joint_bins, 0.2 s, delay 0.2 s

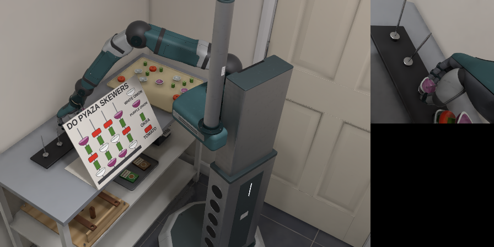R joints -43 67 79 6 0, 516 446 57, -11 -10 -99, 72 67 -16, 32, tips 15 20 124, 21 68 126, 4 67 125. Torso joints 767. Base. Camera -851 987 1345, 56 -50 -66, -63 -78 5

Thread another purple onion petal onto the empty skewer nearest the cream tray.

128 128 128 128 128 46 128 128 128 128 128 128 128 128 128 128 128 128 128
